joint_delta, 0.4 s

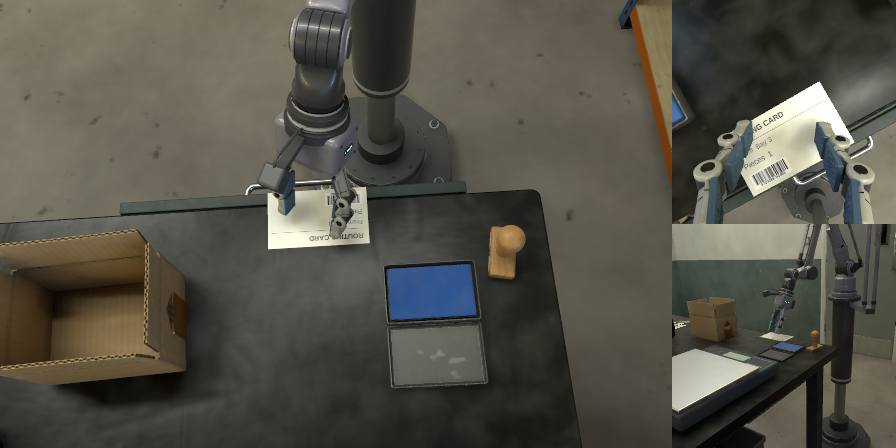R joints -32 32 160 -3 67 -161, 394 231 37, 35 16 -92, 24 -97 -8, 60. Camera 547 470 751, -21 -27 -94, -67 74 -6

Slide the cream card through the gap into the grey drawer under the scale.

R557462497596535586500
